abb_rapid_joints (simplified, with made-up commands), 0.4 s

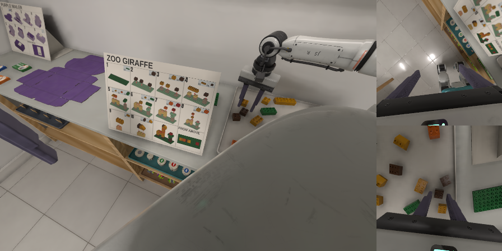R joints 85 94 -94 102 -92 81 -99, 343 -532 54, 0 0 -100, 95 30 0, 46. L joints 120 39 -87 114 121 -100 78, 346 138 295, 0 0 -100, 0 -100 0, 128. Torso joints 336. Base. Head -37 52. Camera 130 -46 499, 49 -37 -78, -60 -80 0
T_ROB_R: MoveAbsJ [85.2,94.4,-94.2,102.1,-91.7,81.2,-99.5], v10, fine, tool0;
T_ROB_R: g_MoveTo 46.3;
T_ROB_L: MoveAbsJ [120.2,39.2,-86.8,113.6,120.9,-100.4,77.9], v10, fine, tool0;
T_ROB_L: g_MoveTo 128.0;
Set_torso [336.5];
Set_base [0.0,0.0,0.0];
Set_head [-37.1,51.7];

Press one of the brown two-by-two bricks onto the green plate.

T_ROB_R: MoveAbsJ [84.7,93.9,-94.4,101.1,-91.6,80.6,-99.1], v20, fine, tool0;
Set_head [-37.1,51.6];
